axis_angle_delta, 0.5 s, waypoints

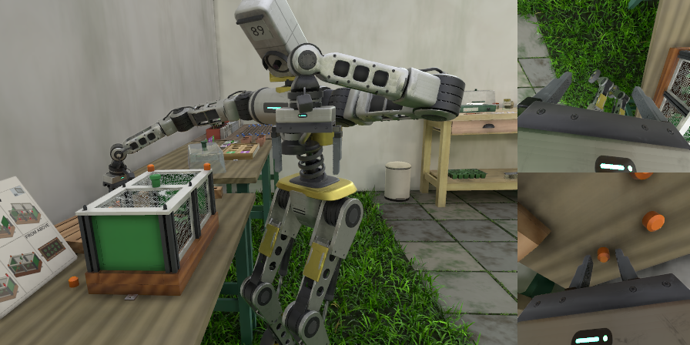R 454 -635 24, 11 -19 -98, 87 50 0, 42. L 350 361 292, 0 0 -100, 50 -87 0, 110. Base. Camera 873 867 457, -60 -76 -23, -78 63 -5

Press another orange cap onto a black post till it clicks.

right position: 0.1 0.1 -0.7; rotation: -0.22 -0.96 -0.15 0.1; gripper: 0.2
left position: 0.0 0.0 0.0
base: 0.0 0.0 0.0
